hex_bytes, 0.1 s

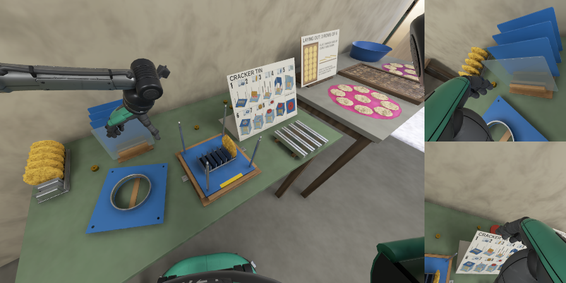R 73 -8 397, 0 100 0, -12 0 99, 96, tips 15 -12 123, 21 106 124, 4 106 125, -13 107 122, -28 104 102. L -229 341 340, 0 100 0, 97 0 -24, 96, tips 15 18 119, 22 -112 121, 4 -113 122, -13 -113 118, -28 -108 100. Base. Head -7 42. Camera 544, 1 74 67, 100 -1 0

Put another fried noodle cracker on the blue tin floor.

80080080080080080000080080080080080080080080080080080080080080080078C6C48437F080372F000800800800800800800800800800800800800800800800800800800800800
